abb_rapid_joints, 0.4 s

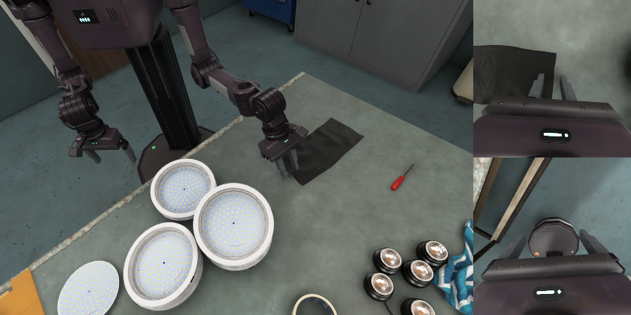R joints 5 0 -36 107 8 -111 28, 396 -15 774, 0 0 -100, 0 -100 0, 110. L joints 3 6 34 102 9 -84 -4, 448 528 776, 29 28 -91, 64 -77 -3, 32. Torso joints 672. Camera 877 455 1402, -60 -10 -79, -5 99 -9
T_ROB_R: MoveAbsJ [5.0,-0.1,-35.9,106.6,7.9,-110.9,28.3], vmax, fine, tool0;
T_ROB_R: g_MoveTo 110.0;
T_ROB_L: MoveAbsJ [2.9,5.6,34.3,102.4,9.3,-84.2,-4.2], vmax, fine, tool0;
T_ROB_L: g_MoveTo 32.0;
Set_torso [672.4];

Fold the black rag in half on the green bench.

T_ROB_R: MoveAbsJ [5.1,-0.1,-35.9,106.4,7.9,-110.9,28.3], vmax, fine, tool0;
T_ROB_L: MoveAbsJ [2.9,5.4,34.4,101.7,9.2,-83.3,-4.3], vmax, fine, tool0;
